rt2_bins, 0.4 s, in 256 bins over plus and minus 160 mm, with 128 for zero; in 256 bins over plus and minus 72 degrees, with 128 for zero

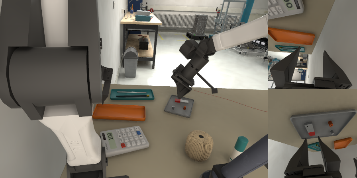R 434 -83 41, 22 45 -86, -90 43 -1, 36. L 321 302 106, 53 -4 -85, 20 98 8, 75. Camera -204 250 425, 87 -16 -47, -16 -99 3

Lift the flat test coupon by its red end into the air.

0 129 128 110 127 127 129 133 128 128 128 128 128 128 0
